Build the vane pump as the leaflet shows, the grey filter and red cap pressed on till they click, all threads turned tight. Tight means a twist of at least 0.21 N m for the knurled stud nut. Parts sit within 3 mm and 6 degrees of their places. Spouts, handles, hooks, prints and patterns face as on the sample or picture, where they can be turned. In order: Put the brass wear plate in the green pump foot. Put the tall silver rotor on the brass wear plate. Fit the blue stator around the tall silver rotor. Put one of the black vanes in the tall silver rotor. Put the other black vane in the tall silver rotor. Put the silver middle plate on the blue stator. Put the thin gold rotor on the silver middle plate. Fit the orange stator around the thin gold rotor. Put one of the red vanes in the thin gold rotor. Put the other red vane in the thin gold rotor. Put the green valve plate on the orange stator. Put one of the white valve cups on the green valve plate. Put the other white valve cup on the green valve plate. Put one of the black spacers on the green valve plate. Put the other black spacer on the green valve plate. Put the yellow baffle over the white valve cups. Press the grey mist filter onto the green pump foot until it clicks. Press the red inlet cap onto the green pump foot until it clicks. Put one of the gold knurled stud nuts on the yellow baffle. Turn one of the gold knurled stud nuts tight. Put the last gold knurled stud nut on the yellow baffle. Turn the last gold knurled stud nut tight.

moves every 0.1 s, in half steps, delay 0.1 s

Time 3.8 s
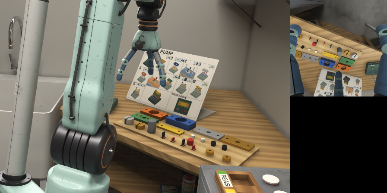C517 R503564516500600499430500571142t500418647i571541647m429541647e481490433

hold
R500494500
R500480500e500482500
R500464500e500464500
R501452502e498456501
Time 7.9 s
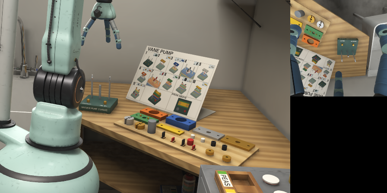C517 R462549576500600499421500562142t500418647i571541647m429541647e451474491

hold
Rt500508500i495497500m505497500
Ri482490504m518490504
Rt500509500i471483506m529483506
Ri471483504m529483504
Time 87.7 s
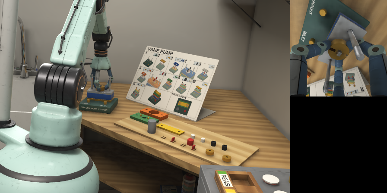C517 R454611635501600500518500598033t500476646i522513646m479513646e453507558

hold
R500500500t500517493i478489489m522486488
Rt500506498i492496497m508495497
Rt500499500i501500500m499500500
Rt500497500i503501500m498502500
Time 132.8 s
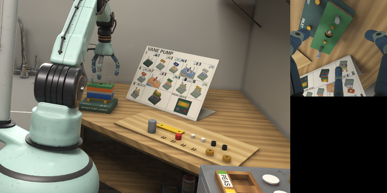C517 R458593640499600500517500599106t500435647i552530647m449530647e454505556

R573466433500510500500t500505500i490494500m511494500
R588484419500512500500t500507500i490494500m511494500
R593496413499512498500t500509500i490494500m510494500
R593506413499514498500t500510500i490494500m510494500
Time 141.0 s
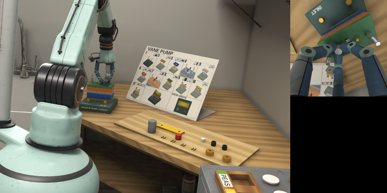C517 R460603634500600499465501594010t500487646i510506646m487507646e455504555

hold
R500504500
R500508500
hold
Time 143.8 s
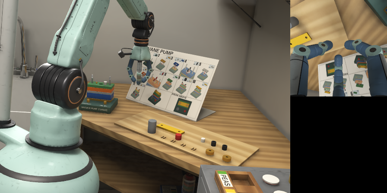C517 R501591599499600500503500600027t500478646i519511646m481511646e467488530

R592524418499524498500
R590528419499526498500
R591530421499526498500
R590532422499524498500
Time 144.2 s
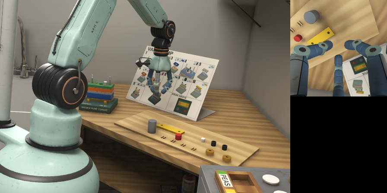C517 R524598580499600500525500597027t500478646i519511646m481511646e476488524

R590532422499524498500
R588536423499526498500
R588538423499526498500
R588542423499524498500
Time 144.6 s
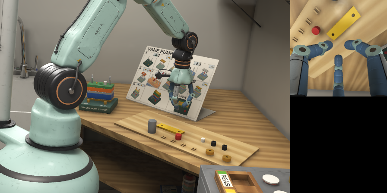C517 R542604565499600500541500591027t500478646i519511646m481511646e484490522

R583546427499522498500
R579552432499522498500
R562550446499518498500
R538542467499510498500
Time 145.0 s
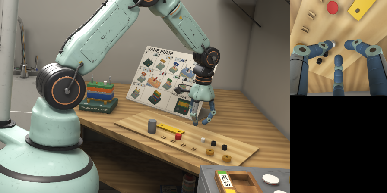C517 R560615550499600500556500583027t500478646i519511646m481511646e497497520

R520530484501506497500
R506514494
R500502500500500500500
hold
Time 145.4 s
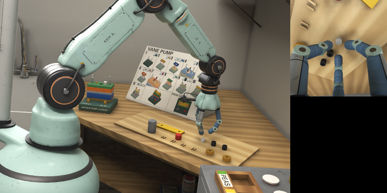C517 R563620547500600500559500581027t500478646i519511646m481511646e502502519

hold
R500512500t500502499i497498499m503499499
R500524500t500506498i492495497m508496497
R498530501t500502500i496498499m503498499
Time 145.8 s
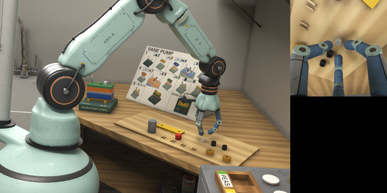C517 R564622547500600500559500581025t500479646i518510646m482510646e503502520

R498528501t500498501i502502501m498501501
R500526500
R500522500
R500512500
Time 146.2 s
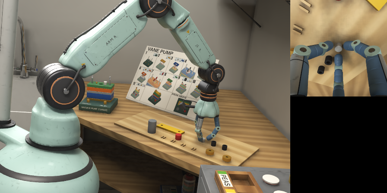C517 R563628547500600500559500581025t500479646i517510646m482510646e505505521

hold
hold
Rt500504500i496497500m504498500
hold
Rt500504500
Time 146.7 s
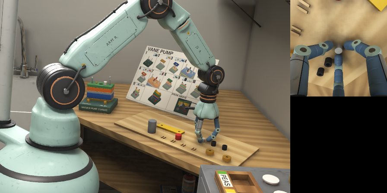C517 R563629547500600500559500581021t500481646i516509647m484509646e506506521

Rt500504500i496498500m504498500
Rt500504500i496498500m504498500
Rt500504500i496498500m504498500
Rt500501500i499500500m500499500
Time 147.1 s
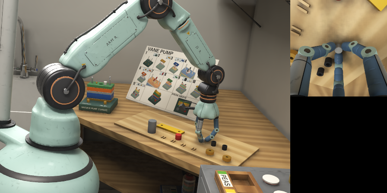C517 R563629547500600500559500581014t500485647i513507647m487508647e506506521

Rt500504497i494496496m506496496
Rt500509495i488493492m512493492
Rt500512494i484490490m516491490
R500498500i485491491
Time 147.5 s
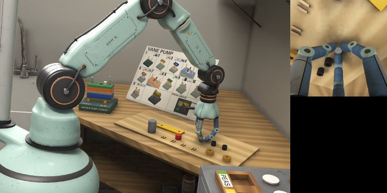C517 R563629547500600500559500581011t500486646i511506646m488506645e506506521

R498480501m514492492
R493460507
R471448522
R449448539
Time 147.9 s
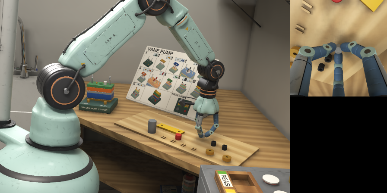C517 R562623548500600500559500581010t500486646i511506646m488506645e503503521

R430452557
R416456569500502500500
R411460572
R410464573
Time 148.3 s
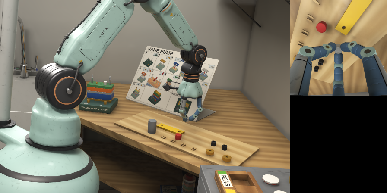C517 R543611562501600500559500581010t500486646i511506646m488506645e488493523

R406468576499502503500
R406472576
R406476576501502502500
R406476578
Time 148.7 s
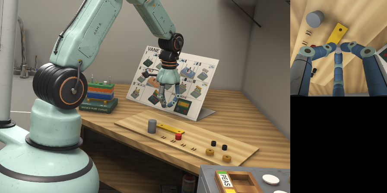C517 R525605577501600499560500580010t500486646i511506646m488506645e480490525

R407478577
R406478576
R406480576501502502500
R406482576
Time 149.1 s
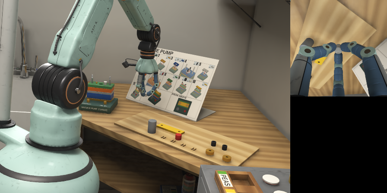C517 R501600595501600499561500579010t500486646i511506646m488506645e469488531

R406484578501502502500
R406484578
R406486576
R405486577501502502500t500512494m514493492
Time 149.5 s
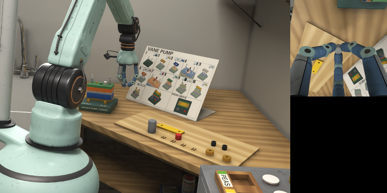C517 R483597610501600499562500579010t500486646i511506646m488506645e464490536

R405488577
R406492576
R408496574499502503500
R415502570
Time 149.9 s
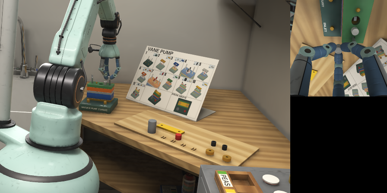C517 R462594626501600499563500578010t500486646i511506646m489507645e457495545

R438508552
R459512532
R481510515
hold
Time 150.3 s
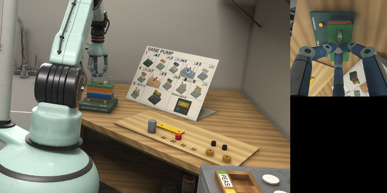C517 R449596635500600498563501577010t500486646i511506646m489507645e451503554

hold
hold
R503516501
R503530501
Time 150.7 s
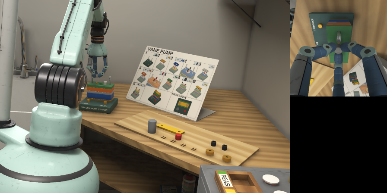C517 R449598636500600499563501577010t500486646i511506646m489507645e451504555

R503532501
R501522502
R500510500
hold
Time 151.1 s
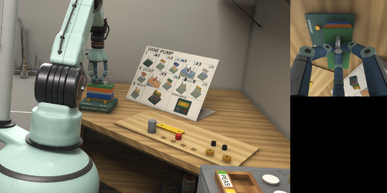C517 R450603636500600499563501577010t500486646i511506646m489507645e451505557

R500500500
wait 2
R500504500
R500508500
hold
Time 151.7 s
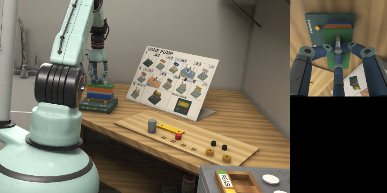C517 R450603636500600499563501577010t500486646i511506646m489507645e451505557

hold
hold
Rt500506497i493495496m507496497
Rt500500499i499500500m501500500
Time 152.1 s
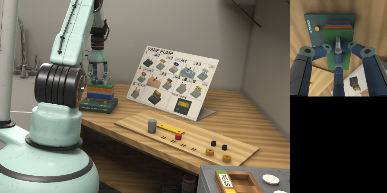C517 R450604636500600499563501577010t500486646i511506646m489507645e451506557

Rt500498500i502501500m498501500
Rt500496500i503502500m497502500
Rt500494501i506503500m495503500
Rt500494500i506503500m494503500
Rt500496500m496502500
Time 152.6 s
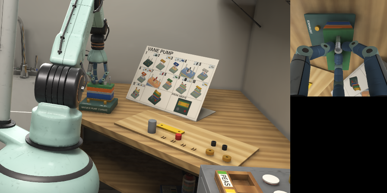C517 R450604636500600499563501577018t500482646i515508646m485508646e451506557

hold
R502490499m498501501
R503468498
R515452487500502500500t500500501m499501501
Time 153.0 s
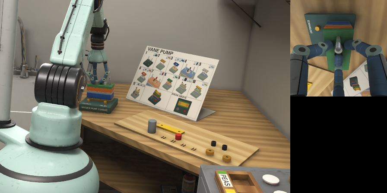C517 R450602636500600499563501577027t500478646i519511646m481510646e451504556

R537450470500508500500
R561460451500514500500
R582472432500520500500
R593484423500522500500
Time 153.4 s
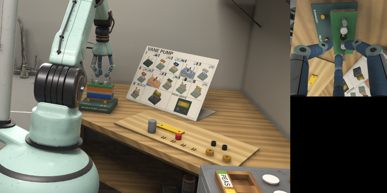C517 R458593630500600499568501574028t500478647i519511646m481511647e454498549

R596492420499522498500
R599500421499522498500
R597506422499524498500
R597510422499524498500
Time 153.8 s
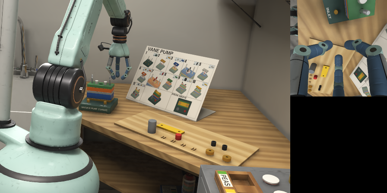C517 R478591613500600500579500561028t500478647i519511646m481511647e461490537

R597512422499522498500
R596514420499522498500
R594516422500522500500
R595518423500522500500
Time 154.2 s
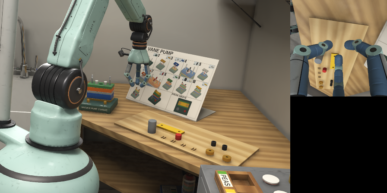C517 R500594596500600500588500547028t500478647i519511646m481511647e468487529

R595520423499522498500
R597522422497524499500
R597522422499524498500
R595522423499522498500
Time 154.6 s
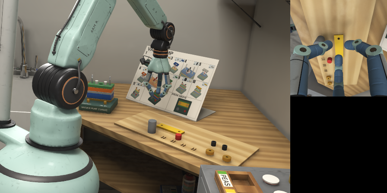C517 R524599578499600500596501528028t500478647i519511646m481511647e477488523

R593524423499522498500
R595528423499522498500
R595530423499522498500
R594530424499522498500
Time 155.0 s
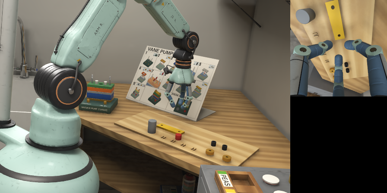C517 R545604561499600500599501512028t500478647i519511646m481511647e488492520

R594534424499522498500
R589538428499520498500
R584542431499520498500
R563540450501514497500
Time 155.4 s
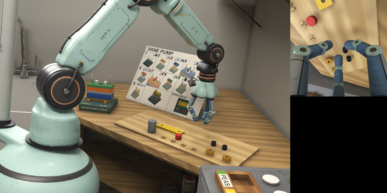C517 R563611547499600500600501497028t500478647i519511646m481511647e499498518

R536540471501508497500
R514530488
hold
hold
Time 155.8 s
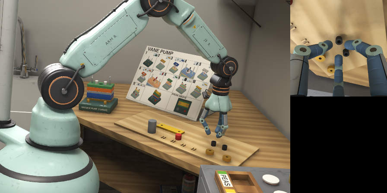C517 R572619540500600500600500490028t500478647i519511646m481511647e507504516

R498500501
hold
R500508500i500501501
R500518500
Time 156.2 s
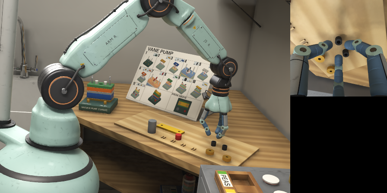C517 R572620540500600500600500490028t500478647i519511646m481511647e507505516

R501526502
R501528502
R500526500
R499524498
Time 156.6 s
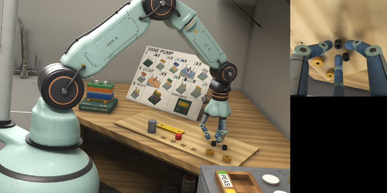C517 R572624540500600500600500490028t500478647i519512647m481511647e508507517

R500518500
hold
hold
hold
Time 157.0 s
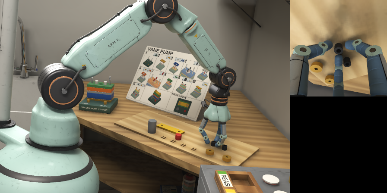C517 R572628540500600500600500490028t500478647i519512647m481511647e510509518

Rt500506500i495497500m505497500
hold
Rt500506500i495497500m505497500
Rt500506500i495496500m505497500
Rt500506500i495497500m505497500
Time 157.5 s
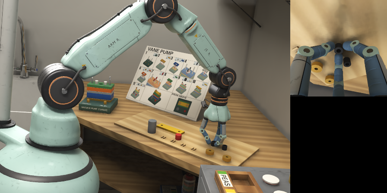C517 R572628540500600500600500490018t500484647i515509647m485509647e510508518

Rt500502499i497498499m501499499
Rt500506496i491495495m508495495
Rt500512493i484491490m516491490
Rt500517491i479488486m522488486
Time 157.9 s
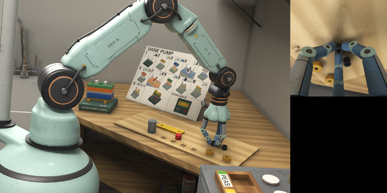C517 R572628540500600500600500490013t500486647i513508647m486508647e510508518

hold
R498488501t500515492
R497464502i481489487
R482444517500496500500
